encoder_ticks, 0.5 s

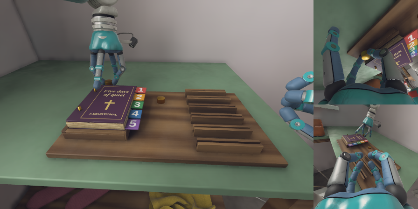R joints 22 69 -53 132 53 2 128, 364 -125 129, 43 89 -14, 68 -42 -59, 20, tips 0 -17 123, 17 0 123, 0 16 123, -17 0 123. L joints 76 40 -76 64 -82 91 -43, 523 228 52, -27 -4 -96, 16 -99 0, 15, tips 0 13 122, 76 0 122, 0 -15 122, -84 0 118. Torso joints 402. Base. Head 12 34. Camera 165 18 233, 82 17 -55, 20 -98 0
2302,2833,1443,3548,2649,2067,3500,20,0,-17,123,17,0,123,0,16,123,-17,0,123,2918,2508,1187,2775,1119,3078,1555,15,0,13,122,76,0,122,0,-15,122,-84,0,118,402,0,0,2048,2179,2430

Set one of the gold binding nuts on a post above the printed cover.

2302,2833,1443,3548,2649,2067,3499,20,0,-18,123,16,0,123,0,17,123,-17,0,123,2908,2659,1229,3004,1178,3000,2067,1,0,-5,111,75,0,122,0,11,105,-85,0,118,402,0,0,2048,2179,2430
